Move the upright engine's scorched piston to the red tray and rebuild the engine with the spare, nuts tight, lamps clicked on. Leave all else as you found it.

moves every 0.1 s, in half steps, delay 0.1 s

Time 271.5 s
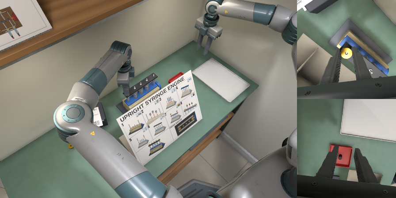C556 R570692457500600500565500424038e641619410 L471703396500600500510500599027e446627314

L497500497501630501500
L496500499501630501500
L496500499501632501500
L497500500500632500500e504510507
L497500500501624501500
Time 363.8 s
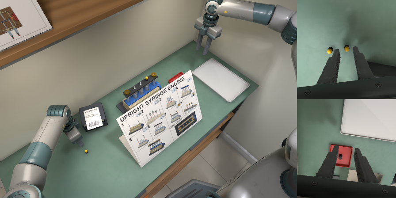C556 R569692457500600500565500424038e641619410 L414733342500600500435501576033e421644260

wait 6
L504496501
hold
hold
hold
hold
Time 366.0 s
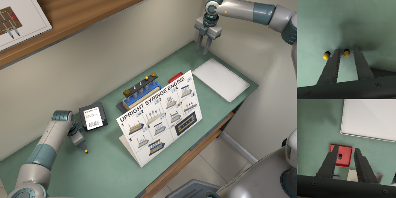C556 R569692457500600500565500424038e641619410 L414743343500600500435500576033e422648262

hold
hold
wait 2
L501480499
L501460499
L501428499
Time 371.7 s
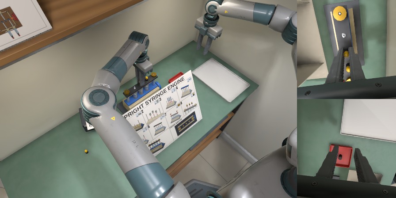C556 R570692457500600500565500424038e641619410 L488703410500600500435500576013e461630329

hold
L500506497e506502503
L500512497
L500518497
L499522496
hold
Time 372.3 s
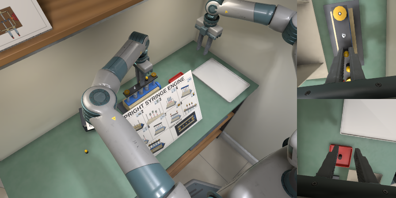C556 R570691457500600500565500424038e641619410 L488703410500600501435499576013e461629329

L499520496
L499514496
L499508496
L499500496
L499494496
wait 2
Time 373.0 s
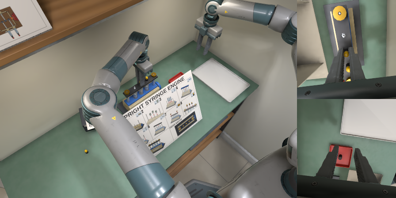C556 R570692457500600500565500424038e641619410 L488704410500600500435500576013e461629329

hold
L499492496500500500520
hold
hold
hold
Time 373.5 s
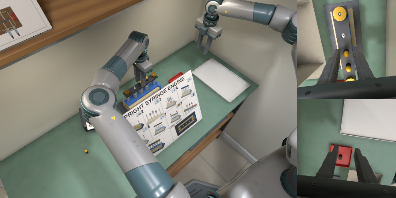C556 R570692457500600500565500424038e641619410 L487703410500600500435500576033e461629329

L500492497
L500478497
L500456497
L500436494
L491434486
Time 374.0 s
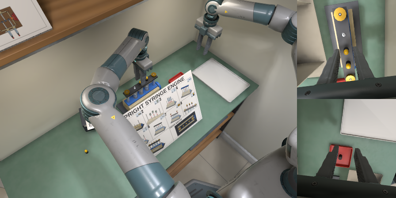C556 R570692457500600500565500424038e641619410 L488697410500600500435500576033e461626329

L479448473
L460470455
L442488437
L426496421
L418500410
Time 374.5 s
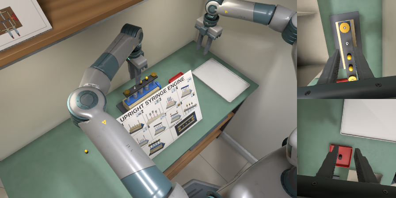C556 R570692457500600500565500424038e641619410 L478690401500600500435500576033e452622319

L415502404
L415504404e432502410
L415510404
L416518406
L418530407
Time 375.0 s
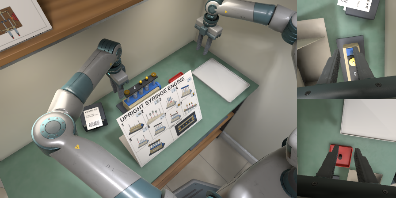C556 R570692457500600500565500424038e641619410 L460692380500600501435499576033e436623298

L419540408
L419546411
L419548411e463528415
L422548411
L422546411
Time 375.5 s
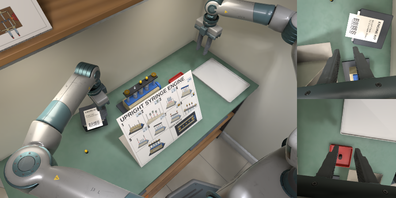C556 R569692457500600500565500424038e641619410 L443701363500600500435500576033e428628281

L423550413
L425554411
L433564414
L446574418
L460586427e491534441
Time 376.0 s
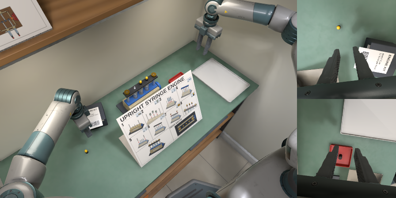C556 R569691457500600500565500424038e641619410 L426715343500600500435500576033e421637258

L473592436
L484586453
L493568473
L499544487
L500522494
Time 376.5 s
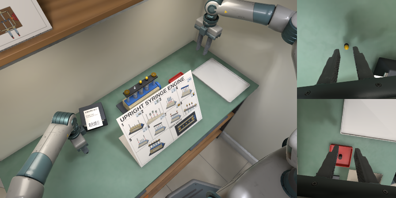C556 R569692457500600500565500424038e641619410 L422732334500600500435500576033e421642251

L501506499
hold
hold
hold
L501498499
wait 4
L504496501
hold
hold
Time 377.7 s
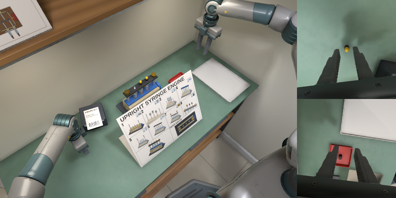C556 R569692457500600500565500424038e641619410 L422733333500600500435500576033e420643251

L503498500
hold
hold
L501506499
L501516499
L501532499
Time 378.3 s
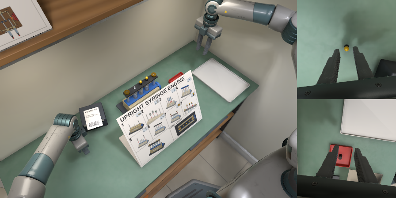C556 R569692457500600500565500424038e641619410 L422735334500600500435500576033e421644251

L501544499
L501542499
L501532499
hold
hold
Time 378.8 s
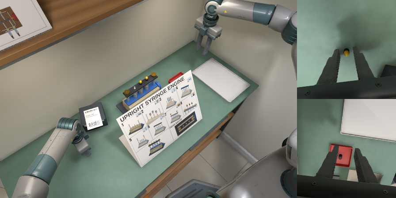C556 R569692457500600500565500424038e641619410 L422743334500600500435500576033e421647253

L501500499
L501498499500500500468
hold
hold
hold
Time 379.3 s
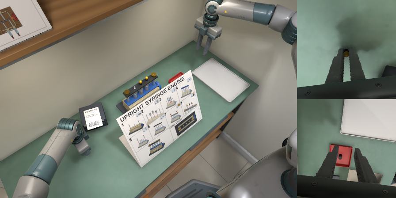C556 R569692457500600500565500424038e641619410 L422743334500600500435500576013e421647253

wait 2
L501482499
L501464499
L504434501e499472499
Re494504500 L507410507e500462503
L511396523e501458516
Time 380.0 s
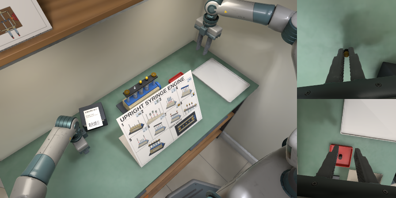C556 R569692457500600500565500424038e641619410 L422733334500600500435500576013e420643251

L517394540e504460538
L529398556e506462554
L538402566e510458569
L554414576
L567428580
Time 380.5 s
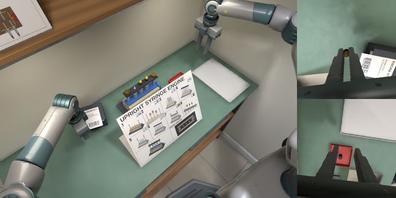C556 R569692457500600500565500424038e641619410 L428712346500600500435500576013e422634262

L575438583
L580442585
L581446586
L581446586
L582448587e543470599
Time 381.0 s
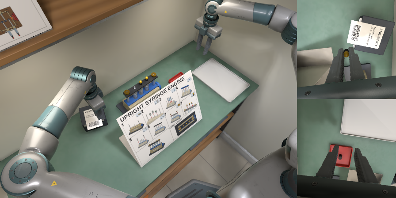C556 R569692457500600500565500424038e641619410 L445700365500600499435501576013e428628282

L582450587e549468599
L585460587
L587470589
L587484592
L587496592
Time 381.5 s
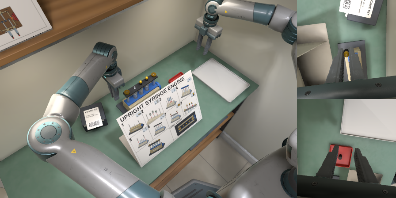C556 R569692457500600500565500424038e641619410 L463692385500600499435501576013e440623303

L585504590
L582506585
L565504568
L545502548
L524500524
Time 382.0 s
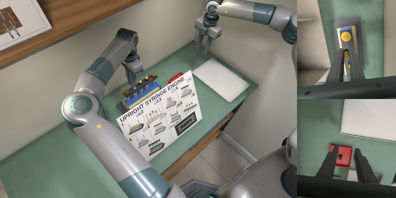C556 R570692457500600500565500424038e641619410 L479693403500600499435501576013e454624321

L509500508503500500500
hold
L500498497
hold
hold
hold
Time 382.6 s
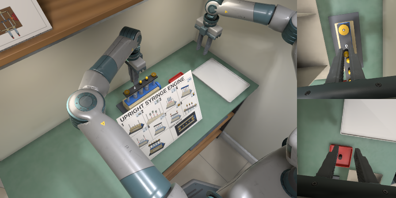C556 R570692457500600500565500424038e641619410 L481693404500600500435500576013e455624322

hold
hold
L497498494
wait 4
L500512497
L500526497
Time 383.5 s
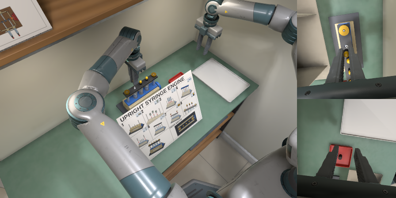C556 R570692457500600500565500424038e641619410 L480693404500600500435500576013e454624322

L500536497
L499534499
L499526499e504512507
L500518497
L500518497
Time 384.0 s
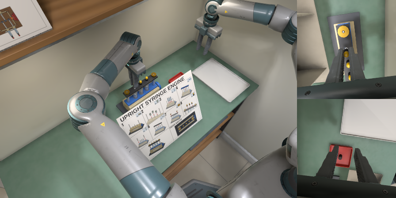C556 R569692457500600500565500424038e641619410 L480700404500600500435500576013e454627322

L501520496
L499518496
hold
hold
L500500497
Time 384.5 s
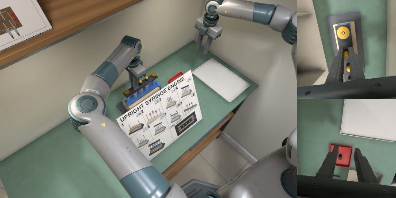C556 R570692457500600500565500424038e641619410 L480703404500600500435500576013e454629322

hold
hold
L500506497
L500512497
L500516497
L500522497
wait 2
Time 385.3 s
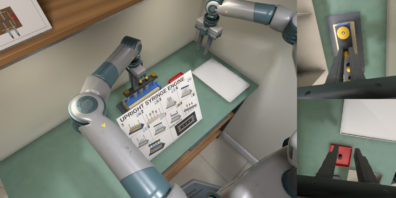C556 R570691457500600500565500424038e641619410 L480704404500600501435499576013e454629322

L500514497
L500508497
L500500497
L500494497
hold
hold
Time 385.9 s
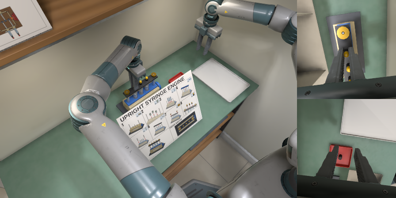C556 R569692457500600500565500424038e641619410 L480704404500600500435500576013e454629323

L500492497
hold
hold
L500492497500500500520
hold
hold
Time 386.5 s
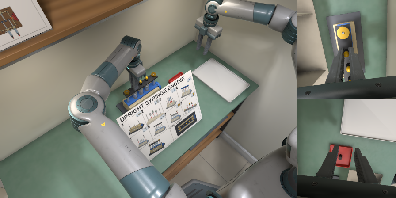C556 R570692457500600500565500424038e641619410 L480703404500600500435500576028e454629322

hold
L500494497
L500478497
L500454497
L500430494
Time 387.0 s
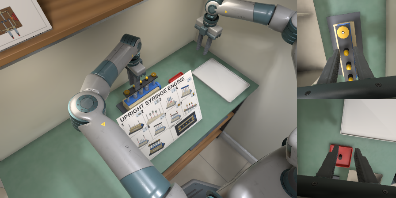C556 R569692457500600500565500424038e641619410 L480699404500600500435500576033e454627322

L491422486
L477430475
L459452456
L442472439
L429488424
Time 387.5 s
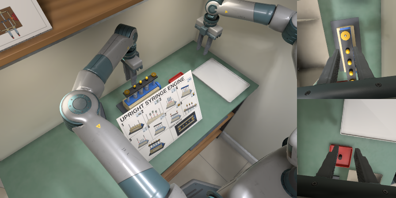C556 R570692457500600500565500424038e641619410 L476687399500600500435500576033e452621318

L419494414
L413498408e439500414
L412498407
L412498407
L412498407
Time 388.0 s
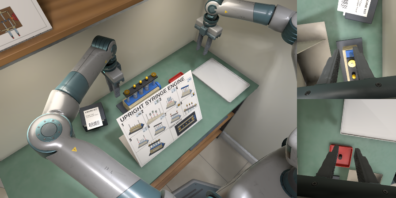C556 R569692457500600500565500424038e641619410 L458686381500600501435500576033e438620300

L411498408
L412498410
L426498421
L445498439
L467498462
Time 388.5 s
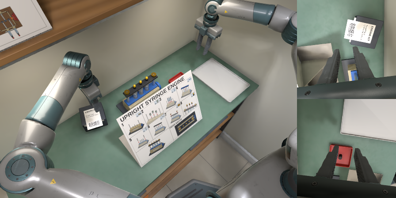C556 R569691457500600500565500424038e641619410 L438686361500600501435500576033e427623276

L484498482
L496498493
hold
hold
hold
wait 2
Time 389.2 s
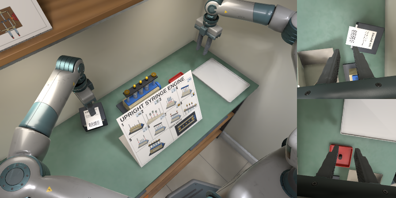C556 R569692457500600500565500424038e641619410 L436686359500600500435500576033e426623274

L504500499
hold
hold
L503498500
hold
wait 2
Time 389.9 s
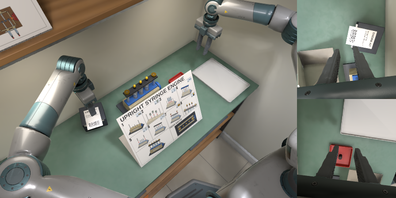C556 R569692457500600500565500424038e641619410 L436686359500600500435500576033e426623274

hold
hold
hold
hold
hold
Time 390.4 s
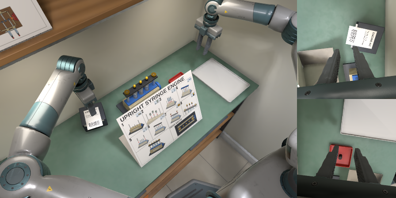C556 R569692457500600500565500424038e641619410 L436686359500600500435500576033e426623274

hold
hold
hold
hold
hold
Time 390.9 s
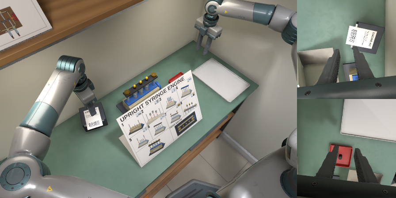C556 R569692457500600500565500424038e641619410 L436686359500600500435500576033e426623274

done
